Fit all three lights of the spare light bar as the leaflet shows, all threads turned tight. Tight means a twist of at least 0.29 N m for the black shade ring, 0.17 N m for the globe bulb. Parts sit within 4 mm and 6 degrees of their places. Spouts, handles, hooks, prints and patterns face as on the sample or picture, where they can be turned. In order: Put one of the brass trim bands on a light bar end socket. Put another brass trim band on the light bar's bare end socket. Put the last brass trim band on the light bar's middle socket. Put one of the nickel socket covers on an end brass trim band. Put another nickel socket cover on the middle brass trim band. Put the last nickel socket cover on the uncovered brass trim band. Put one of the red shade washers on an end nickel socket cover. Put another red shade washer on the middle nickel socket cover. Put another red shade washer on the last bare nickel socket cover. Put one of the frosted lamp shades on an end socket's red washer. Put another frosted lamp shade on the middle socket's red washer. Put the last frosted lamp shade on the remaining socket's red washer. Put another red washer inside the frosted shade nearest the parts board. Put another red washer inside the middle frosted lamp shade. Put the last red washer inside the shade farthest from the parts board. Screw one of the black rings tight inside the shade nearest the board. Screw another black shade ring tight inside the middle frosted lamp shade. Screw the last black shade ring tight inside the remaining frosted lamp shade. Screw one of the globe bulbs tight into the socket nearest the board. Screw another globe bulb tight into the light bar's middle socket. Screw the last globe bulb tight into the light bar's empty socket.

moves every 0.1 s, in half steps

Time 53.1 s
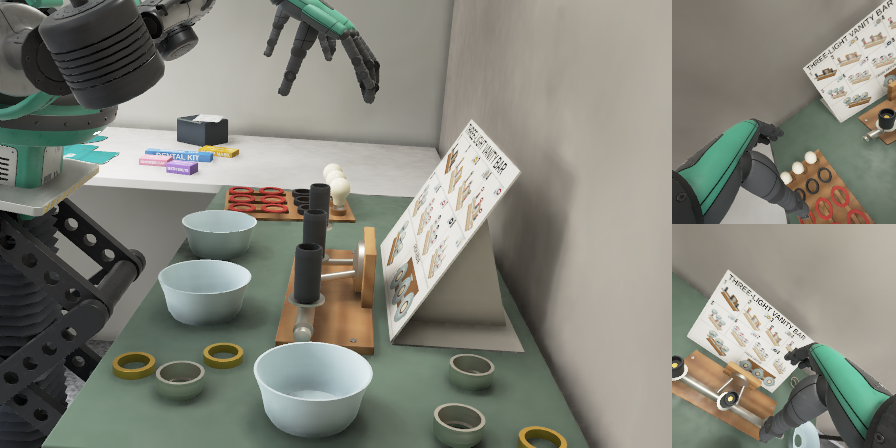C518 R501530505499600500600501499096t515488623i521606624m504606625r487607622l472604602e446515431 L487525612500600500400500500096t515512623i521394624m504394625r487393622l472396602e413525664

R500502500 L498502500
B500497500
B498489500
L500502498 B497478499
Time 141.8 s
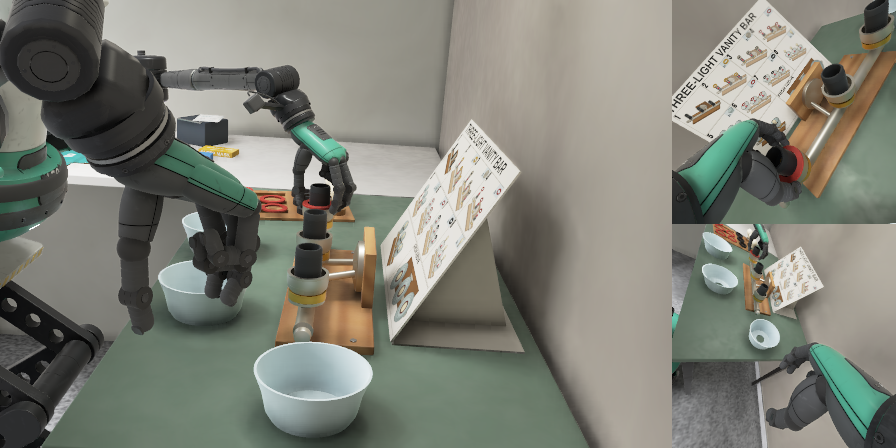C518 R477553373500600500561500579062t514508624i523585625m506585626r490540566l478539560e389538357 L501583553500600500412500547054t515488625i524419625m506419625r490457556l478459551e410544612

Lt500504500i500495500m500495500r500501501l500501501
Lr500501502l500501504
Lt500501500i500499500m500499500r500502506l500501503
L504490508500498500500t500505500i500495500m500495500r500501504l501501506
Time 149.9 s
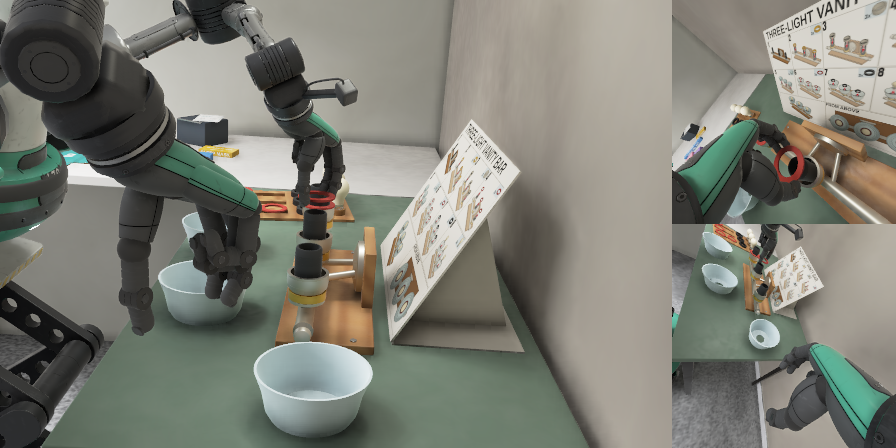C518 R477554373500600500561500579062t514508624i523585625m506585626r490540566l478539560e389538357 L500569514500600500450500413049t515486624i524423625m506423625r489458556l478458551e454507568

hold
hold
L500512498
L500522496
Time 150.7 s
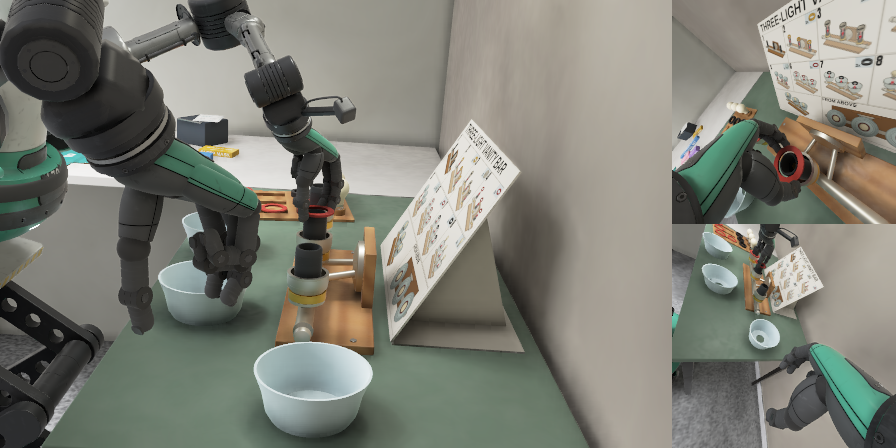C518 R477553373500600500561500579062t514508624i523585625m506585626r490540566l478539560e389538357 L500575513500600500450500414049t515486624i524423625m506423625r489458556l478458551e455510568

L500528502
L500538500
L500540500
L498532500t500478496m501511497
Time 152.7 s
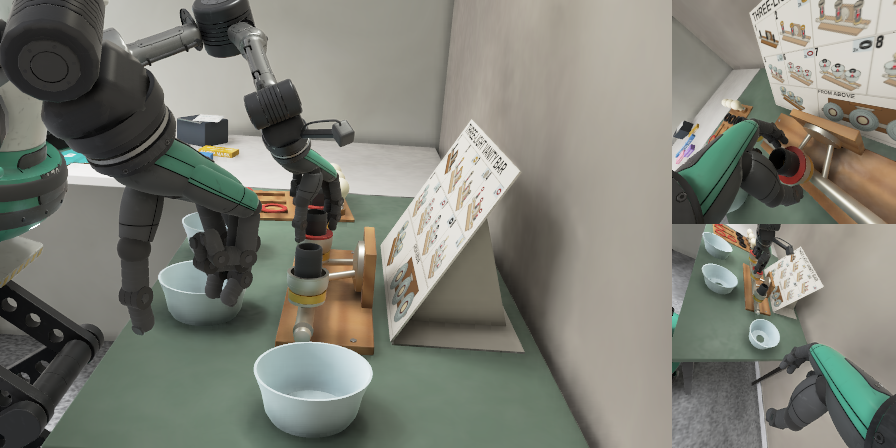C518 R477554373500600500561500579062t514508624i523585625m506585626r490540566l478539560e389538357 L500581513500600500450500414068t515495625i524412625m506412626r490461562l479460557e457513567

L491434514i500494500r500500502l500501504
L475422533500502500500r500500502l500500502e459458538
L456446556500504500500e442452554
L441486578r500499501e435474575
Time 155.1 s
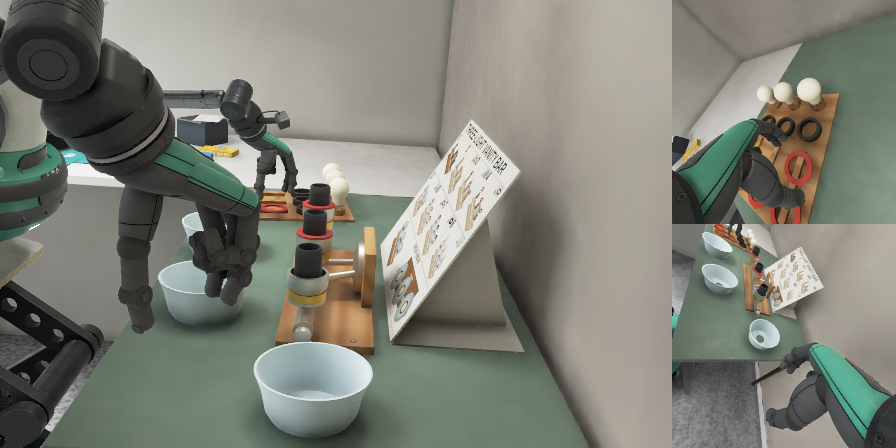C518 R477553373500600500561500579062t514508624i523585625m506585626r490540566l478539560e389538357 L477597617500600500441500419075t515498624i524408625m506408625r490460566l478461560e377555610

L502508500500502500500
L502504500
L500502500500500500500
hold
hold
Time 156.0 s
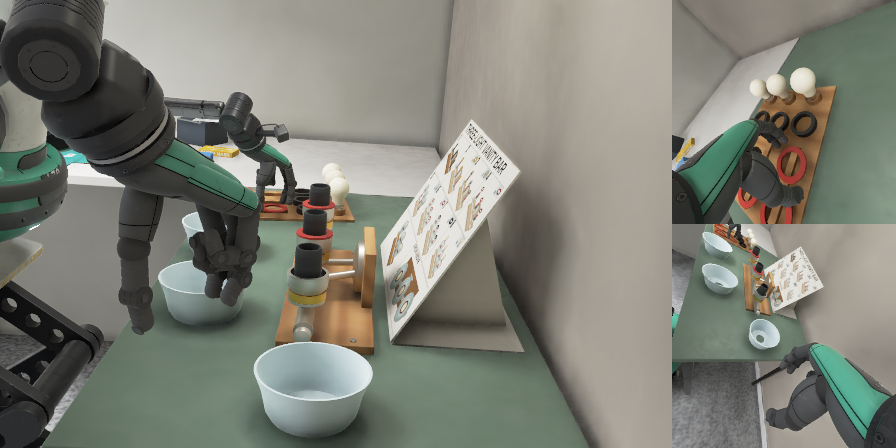C518 R477553373500600500561500579062t514508624i523585625m506585626r490540566l478539560e389538357 L477604617500600500441500419067t515494624i524412625m506413625r490460566l478461560e377555610

L500520498t499495500i500505500m500505500
Li500505500m500505500
Lt500496500i500505500m500505500
Lt500496500i500505500m500505500
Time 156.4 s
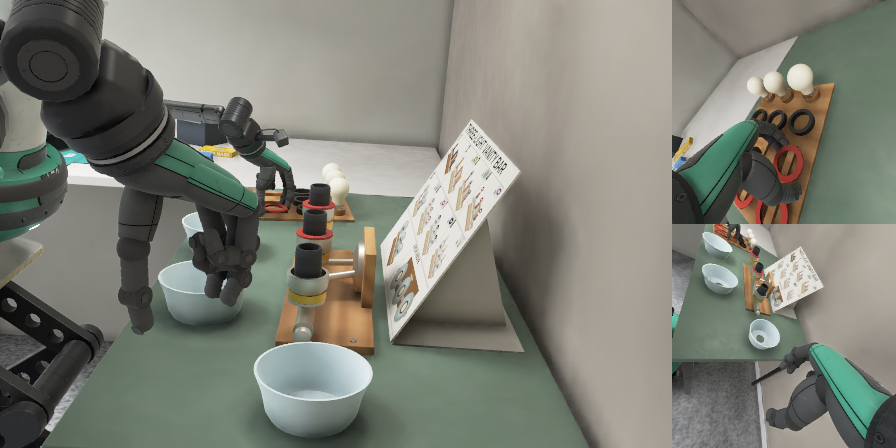C518 R477553373500600500561500579062t514508624i523585625m506585626r490540566l478539560e389538357 L477605616500600500441500419056t515489624i524419625m506418625r490460566l478461560e377554610

Lt500496500i500505500m500505500
Lt500496500i500505500m500505500
Lt500501500i500499500m500505500
Lt501495500i500502500m500502500
L500500500t501486498i499506499m500505498r500500498l501500498
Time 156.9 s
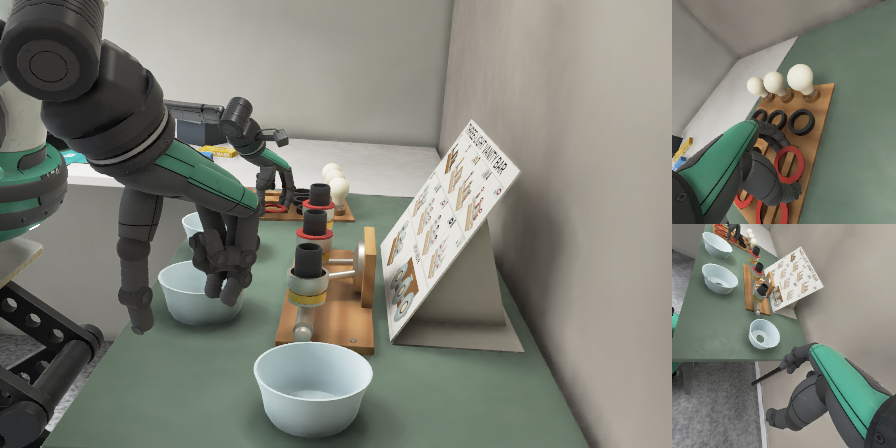C518 R477553373500600500561500579062t514508624i523585625m506585626r490540566l478539560e389538357 L477605616500600500441500419052t515489625i524421626m506422626r490460566l478461560e377554610

L500480498t501477496i499511498m500508497r500500497
L502456488t501478496m500509497r500500497l501500497
L502440462t501478496i499513498m500511497r500500497e512498504
L501438432r500500497l500500498e526498505
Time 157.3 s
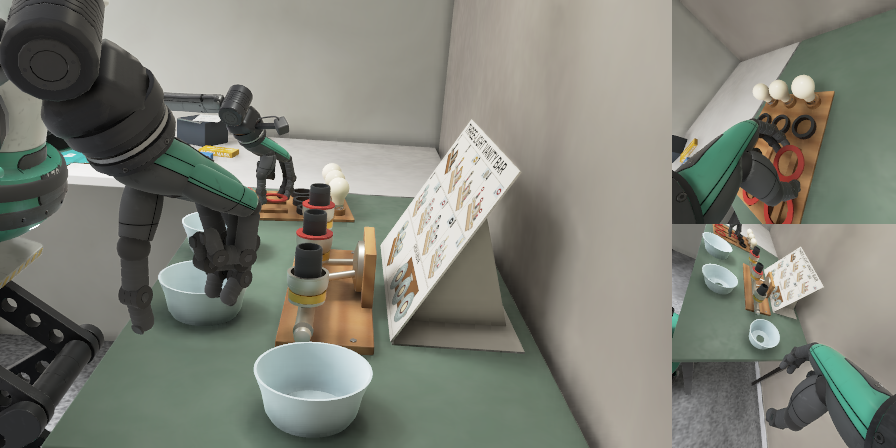C518 R477553373500600500561500579062t514508624i523585625m506585626r490540566l478539560e389538357 L477597613500600500441500419049t515486624i524422625m506422625r490460562l479460556e378554611

L502452406m500511498r500500497l500500498
L504470392r500500497l500500498
L504480388
L504480388r500499498l500499498
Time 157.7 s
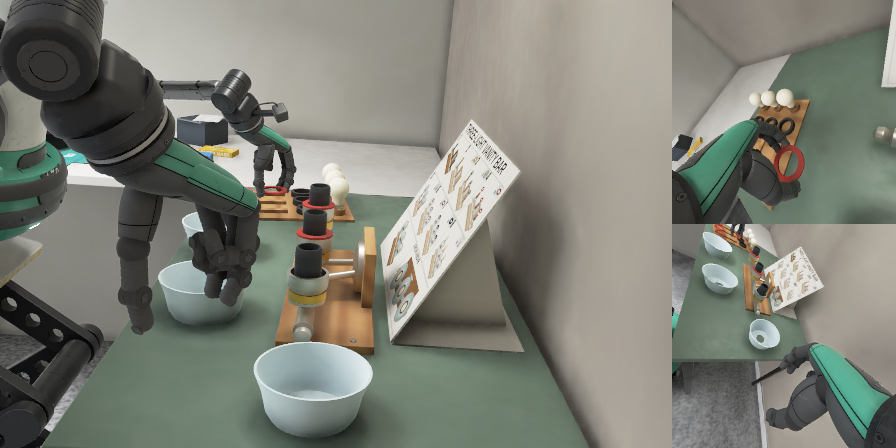C518 R477553373500600500561500579062t514508624i523585625m506585626r490540566l478539560e389538357 L478589592501600500441501419049t515486624i524422625m506423625r490460559l479460554e388549613

L502480388
L501480386
L501480386r500499498l500499498
L504480388e611428474
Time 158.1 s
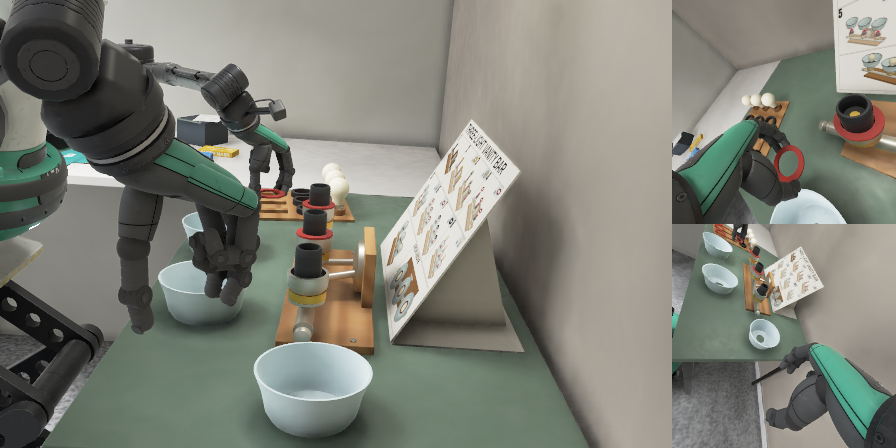C518 R477553373500600500561500579062t514508624i523585625m506585626r490540566l478539560e389538357 L478584569501600501441501419049t515486624i524422625m506423625r490459557l478459552e407538613

L504480388498504502500e608422460
L504478388498508502500r499498499e602426452
L504480388498514502500e594436442
L504478388498520500500e583442435
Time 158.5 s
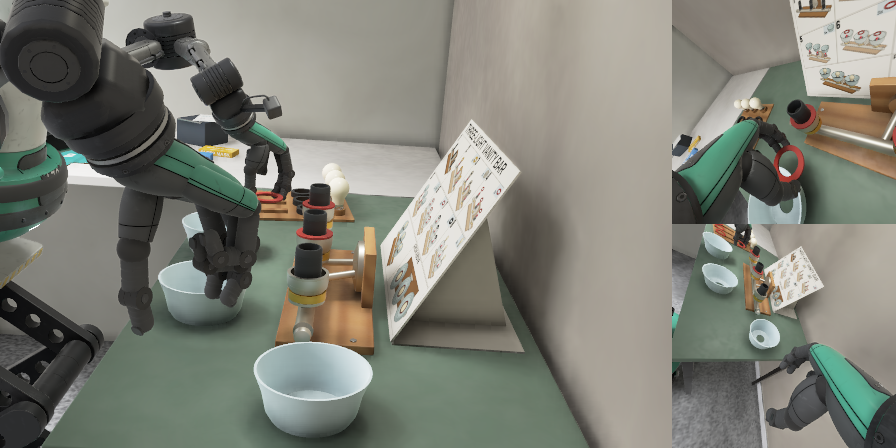C518 R477554373500600500561500579062t514508624i523585625m506585626r490540566l478539560e389538357 L479579545500600501437500422049t515486624i524422625m506423625r490457556l478458551e429523603

L504478388498524500500e575446429
L504478388498526500500e569454423
L506480388498524500500e563458419
L508480388498524500500e557466418
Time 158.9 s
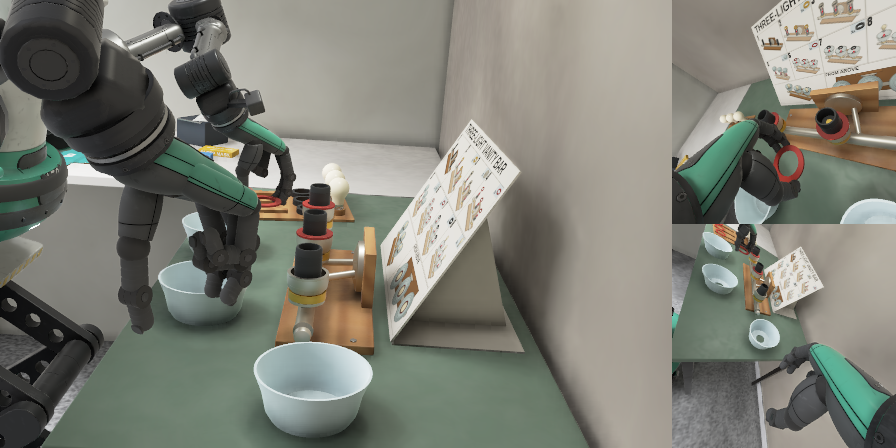C518 R477553373500600500561500579062t514508624i523585625m506585626r490540566l478539560e389538357 L480575522500600501425501434049t515486624i524422625m506423625r490457555l478458551e444513587

L518480389498524500500e549470418
L530480393498524500500e543478418
L542482396498524500500e537484418
L550482400498524500500
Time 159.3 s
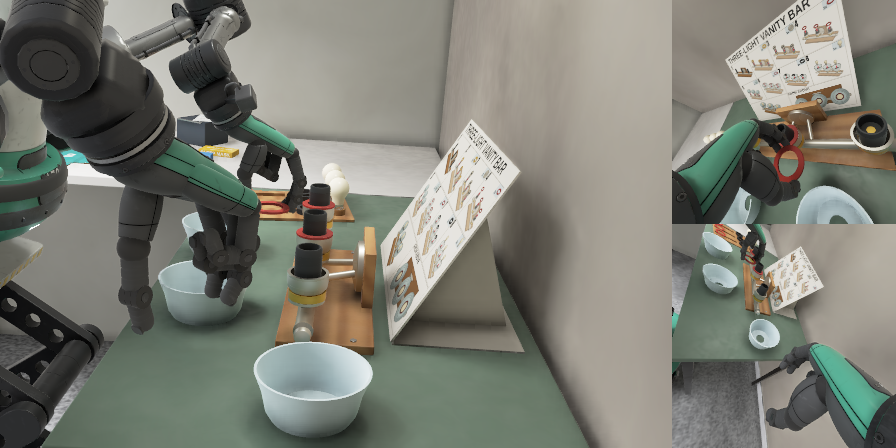C518 R477553373500600500561500579062t514508624i523585625m506585626r490540566l478539560e389538357 L485570499500600500415500448049t515486624i524422625m506423625r490457555l478458551e454508569

L554482402498524500500
L554482404498524498500
L551486412498522498500e517500431
L543492426500518498500e512500441
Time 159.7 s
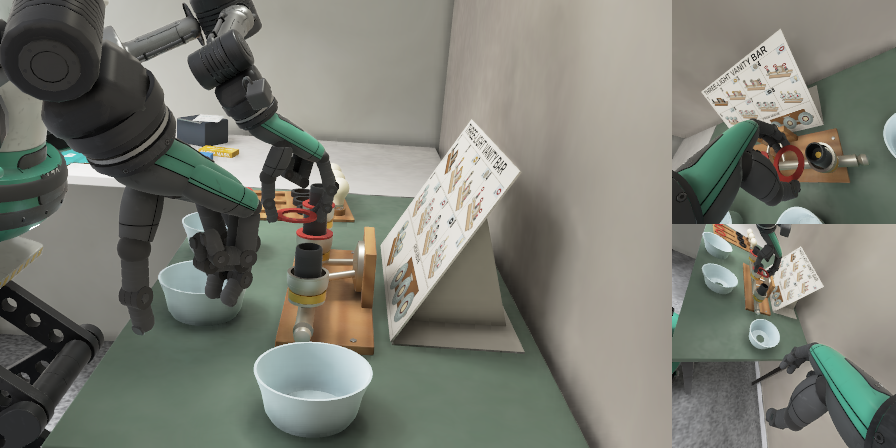C518 R477554373500600500561500579062t514508624i523585625m506585626r490540566l478539560e389538357 L495566479499600500407499463049t515486624i524422625m506423625r490457555l478458551e459508554

L528504455500512498500e507502466
L515514479498506498500
L506516498
L502512502
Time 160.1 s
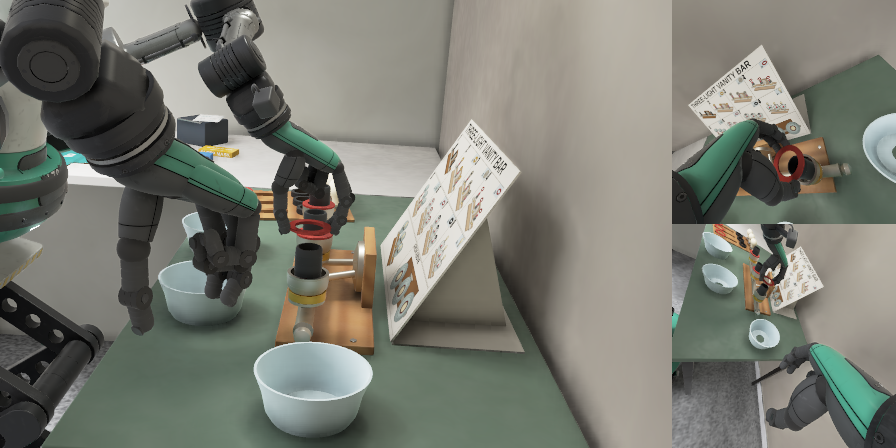C518 R477553373500600500561500579062t514508624i523585625m506585626r490540566l478539560e389539357 L499568473500600500405500468049t515486624i524422625m506423625r490457555l478458551e461509548

hold
hold
hold
L500512500
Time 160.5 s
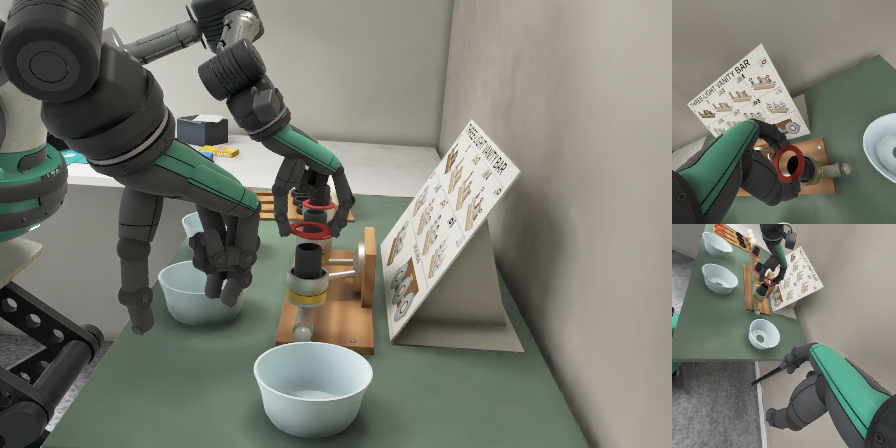C518 R477553373500600500561500579062t514508624i523585625m506585626r490540566l478539560e389539357 L499569473500600500405500468049t515486624i524422625m506423625r490457555l478458551e461510549

L500522500
L500528500
L500526500
L498524500
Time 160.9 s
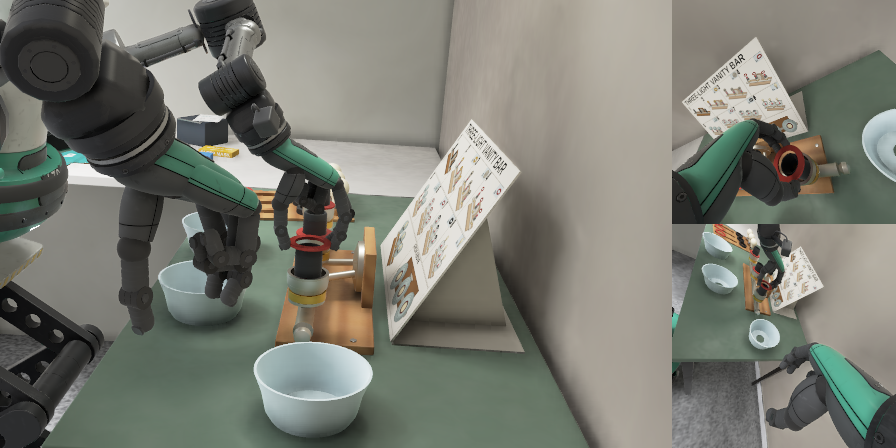C518 R477554373500600500561500579062t514508624i523585625m506585626r490540566l478539560e389539357 L499574473500600500405500468049t515486624i524422625m506423625r490457555l478458551e462512548

L498524500
L500530500
L500536500
L500538502e502504496
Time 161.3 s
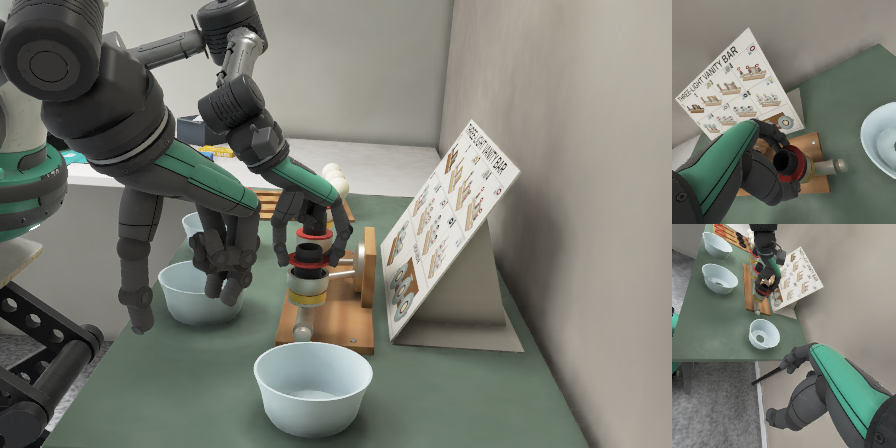C518 R477553373500600500561500579062t514508624i523585625m506585626r490540566l478539560e389539357 L499580473500600500405500468049t515486624i524422625m506423625r490457555l478458551e463514548

L498534502e502504498
L498520500
hold
hold
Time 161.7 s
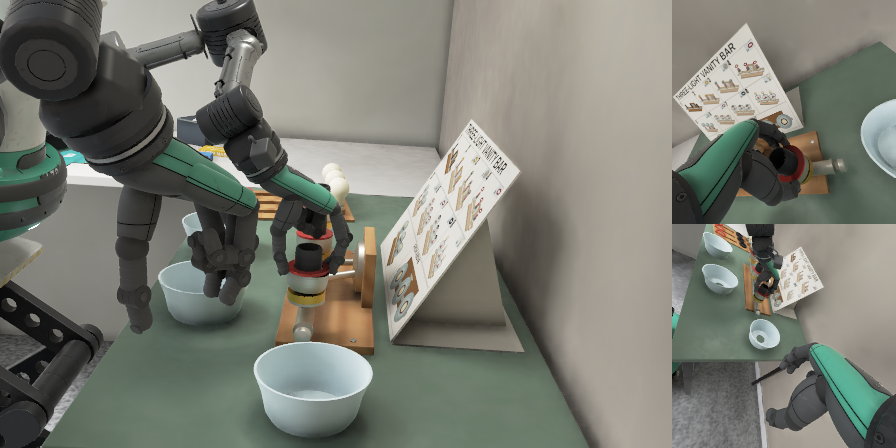C518 R477553373500600500561500579062t514508624i523585625m506585626r490540566l478539560e389538357 L499582473501600500405501468049t515486624i524422625m506423624r490457555l478458551e463515547

hold
L498512500t501488499i499506500m500505500
Lt500499500i500499500m500500501
Lt500501500m500499500
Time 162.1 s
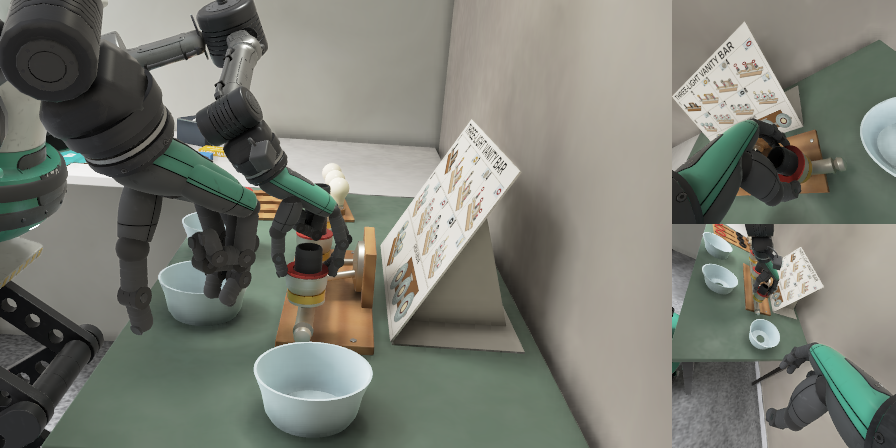C518 R477554373500600500561500579062t514508624i523585625m506585626r490540566l478539560e389538357 L499583473500600500405501468051t515487624i524421625m506422625r490457555l478458551e463515547

Lt500501500i500499500m500499500
Lt500502500i500498500m500498500
Lt500502500i500497500m500497500
Lt500504500i500495500m500495500r500502504l500501503
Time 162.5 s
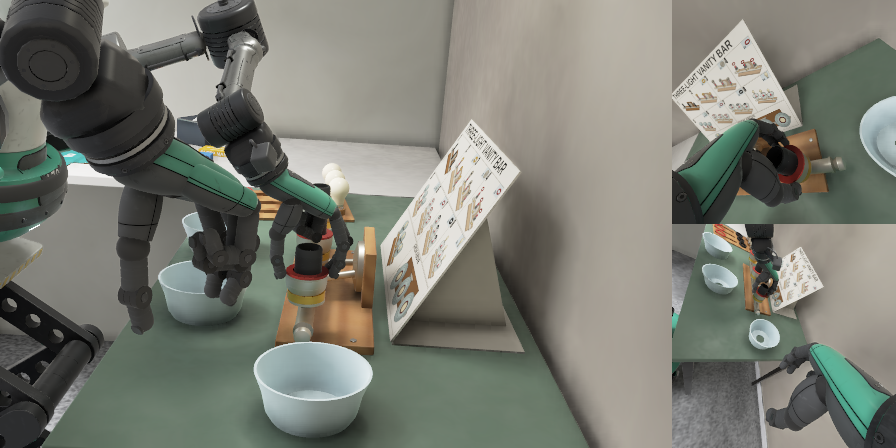C518 R477553373500600500561500579062t514508624i523585625m506585626r490540566l478539560e389539357 L499583473500600500405500468056t515490624i524418625m506419625r490457556l478459551e463515547

Lt500503500
R500502500500502500500 L500498500t500496500i499504500m500503501r500502510l501502508
R500502500500512500500 L500480502t500489500i499511500m500510501
R500500500500520500500 L502458500496502500500t500487500i500512500m500512500
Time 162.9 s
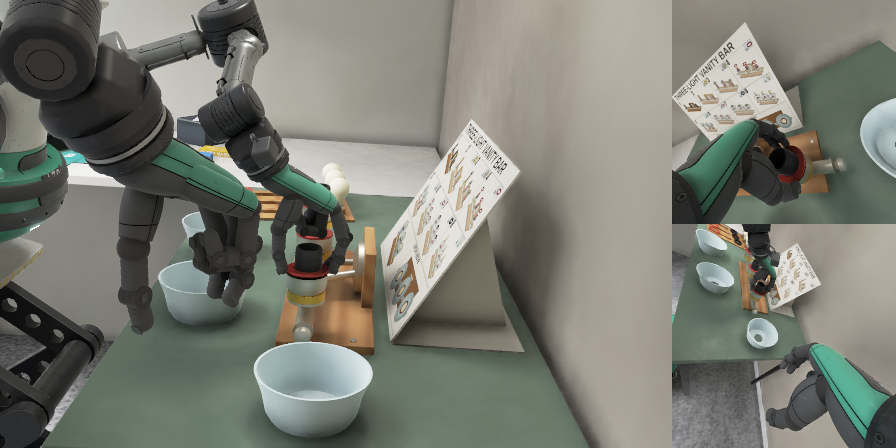C518 R477553373500600500565500576062t514508624i523585625m506585626r490540566l478539560e388539357 L499580473500600499405500468051t515487624i524422626m506422626r490460566l479461559e463515547

R498500502500522500500 L510438488490502502500t500501500i500499500
R498500502500520500500 L517434469484502505500t501492499i500502499m500502498r500500499
R500502500500516500500 L530470443482504507500t502484498i499506499m500506498r500500497l500500497e503502478
R500504498500512498500 L541516424482504507500t502477495i499512498m500508497l501500497e512520453
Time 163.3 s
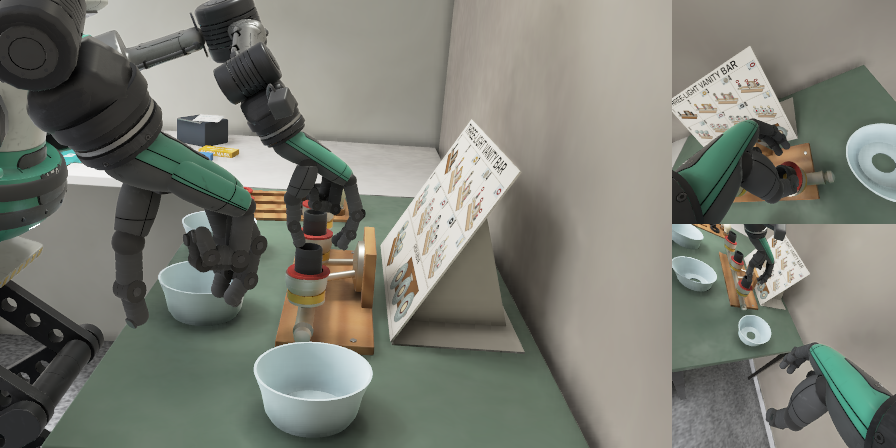C518 R477553373500600500575500567062t514508624i523585625m506585626r490540566l478539560e386539357 L504571464496599489405493471034t515476623i523427625m506428624r490460564l479461558e462513547

L547548416480504505500t501481496i499512498m500509498r500500497e516538443
R500504500500502500500 L547556418478502505500t499505502i501500501m501500502r500500502l500500502e516548443
L545554420478502505500t499510503e512550443
L543556422480502503500t500500501i500501501m500501501r500500501l500500501
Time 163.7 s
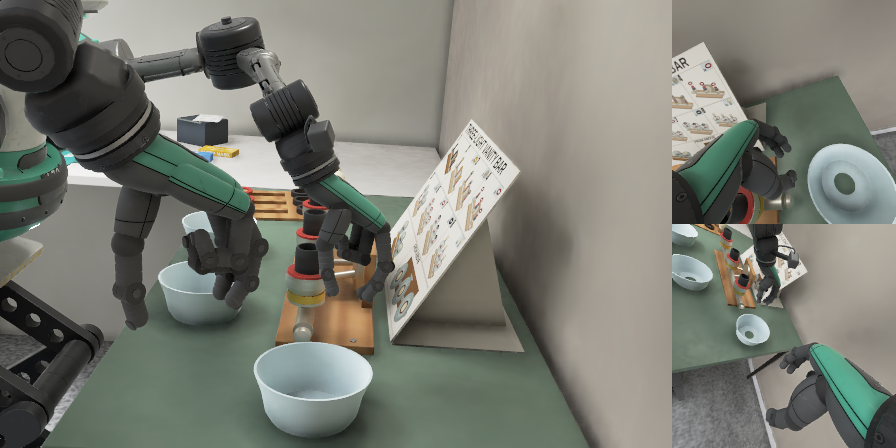C518 R477553373500600500576500565062t514508624i523585625m506585626r490540566l478539560e385539357 L513581447491596475405485474028t515473624i524430625m507431625r490460565l478461559e465522535

L535554431482504503500t500501501i500502500m500502500r500500501l500500501e506562452
L524550445484502503500t500496499i500503499m500503499e505568466
L513542465490502500500t499503501i501500500m500500501e503556480
L503532484e502536490
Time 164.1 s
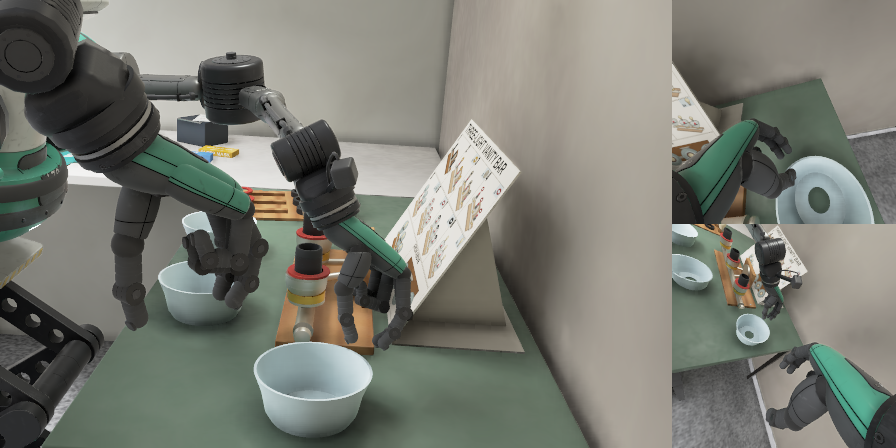C518 R477553373500600500576500565062t514508624i523585625m506585626r490540566l478539560e385539357 L518590437489594467405481477023t515471624i524433625m506433625r490460566l478461559e466535527

L498518492498500498500t500503501m500499500e500522498
L498510496i499500500e500514500
hold
hold
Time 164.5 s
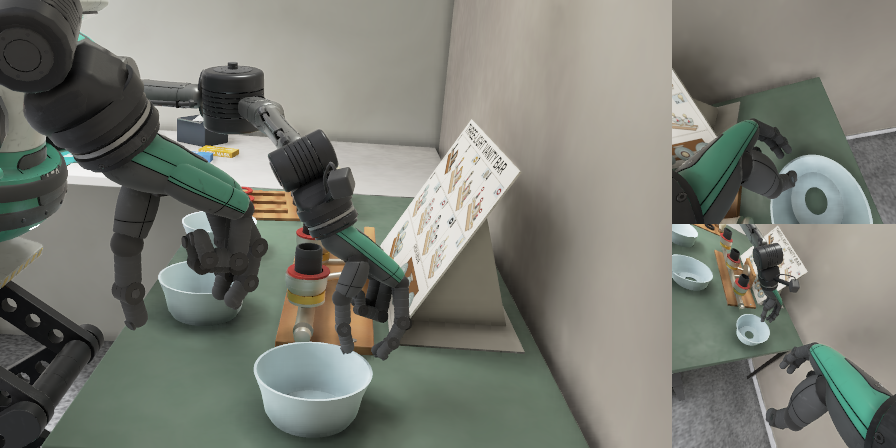C518 R477553373500600500576500565062t514508624i523585625m506585626r490540566l478539560e385539357 L517591436490594467404481477025t515473624i523433625m506433625r490460566l478461559e466539526

hold
hold
hold
L498522494t500495500i500504500m500504500e498520494
L495542486e495538486
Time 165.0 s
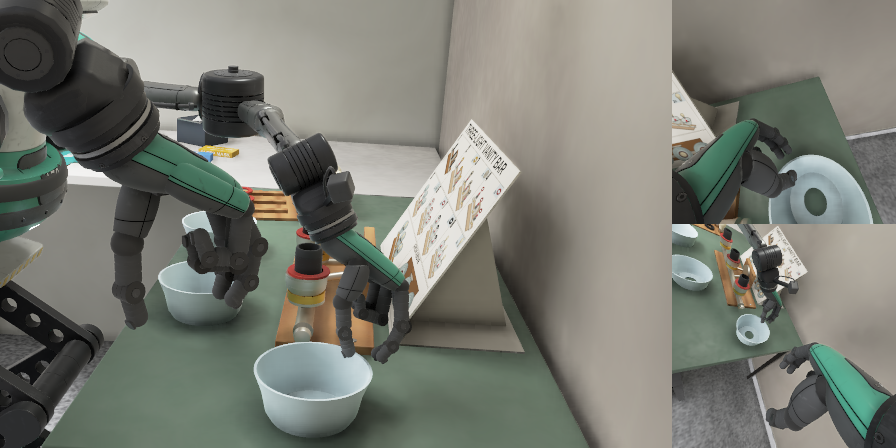C518 R477553373500600500576500565062t514508624i523585625m506585626r490540566l478539560e385539357 L517594435490594467404481477021t515471624i523435625m506435625r490460566l478461559e466540526

L493552482t500495500i500504500m500504500
L493542484t500496500i500504500m500504500
L496526492t500496500i500504500m500504500
Lt500496500i500504500m500504500
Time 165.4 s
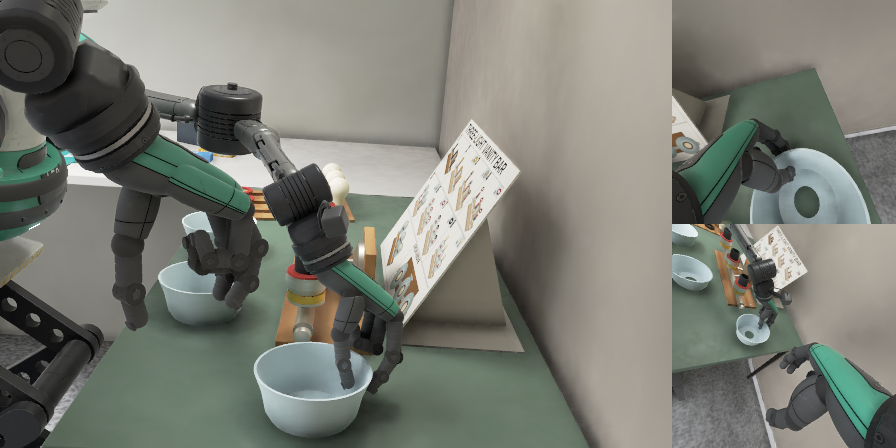C518 R477553373500600500576500565062t514508624i523585625m506585626r490540566l478539560e385539357 L516601433490594467404481477010t515465624i523440625m506440625r490460566l478461559e465546523

Lt500496500i500505500m500504500
Lt500496500i500505500m500504500
Lt500496500i500505500m500505500
Lt500496500i500505500m500505500
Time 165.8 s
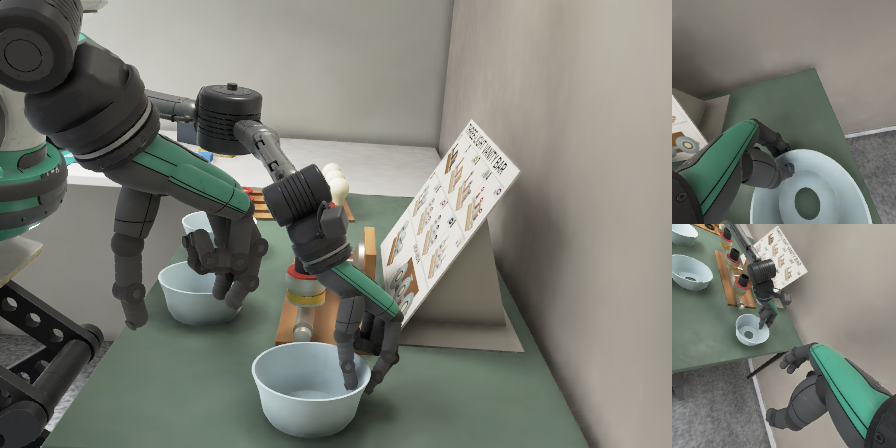C518 R477553373500600500576500565062t514508624i523585625m506585626r490540566l478539560e385539357 L516601433490594467404481477002t516462625i524445626m506445625r490460566l478461559e465546523

Lt499500500i500500499m500505500
Lt500492497i499505498m500502498
Lt502476489i497511495m499508494r500500497l501500498
Lt505463480i496518492m498515491
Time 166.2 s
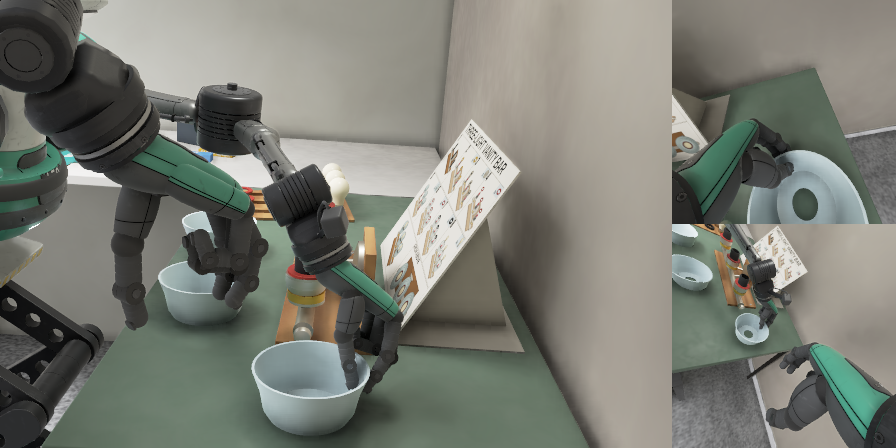C518 R477553373500600500576500565062t514508624i523585625m506585626r490540566l478539560e385539357 L516601433490594467404481477000t515459624i523446625m506447624r490460564l479461558e465546523

L500498500t506462477i496520490m498517489r500500497l501499497
L500478500t506463478r500500497
L500454500500500502500i497520490r500500497l501499498
L500426502498502504500m498517490r500500497l500500498
